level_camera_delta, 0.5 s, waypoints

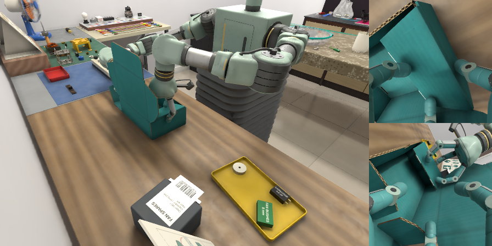R -199 408 801, 62 19 -76, -60 -51 -61, 74, tips 0 -45 147, 39 23 147, -39 23 147. L -79 435 652, -13 98 15, 63 20 -75, 66, tips 0 45 146, 33 -19 141, -35 -20 143. Base. Camera 512, 1 60 80, 100 -1 0

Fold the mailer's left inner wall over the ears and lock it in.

R500510500502500498511t500498501i500500500m481494499 L502536497482500485448t500471491i474514482m527516483 B500500500
